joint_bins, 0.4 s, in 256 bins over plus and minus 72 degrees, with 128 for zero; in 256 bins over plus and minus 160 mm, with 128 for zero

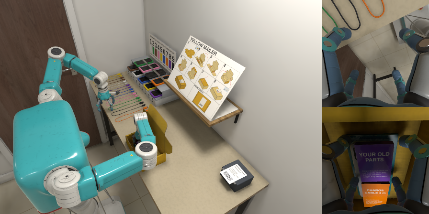R joints 84 14 -82 75 -95 79 -57, 442 34 883, 0 1 -100, 71 -71 -1, 96, tips 0 -55 123, 54 0 123, 0 54 123, -54 0 123. L joints 100 95 -108 131 -82 68 -20, 332 368 980, -1 -2 -100, 35 -94 1, 96, tips 0 55 123, 55 0 123, 0 -55 123, -55 0 123. Torso joints 463. Base. Camera 152 -762 1900, 35 67 -65, 89 -46 0

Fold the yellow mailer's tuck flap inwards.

129 129 129 130 129 129 128 192 128 129 128 128 128 128 128 128 128 128 128 128 128 128 128 128 128 128 128 190 128 126 128 125 128 128 128 131 128 131 128 128 128 128 128 128
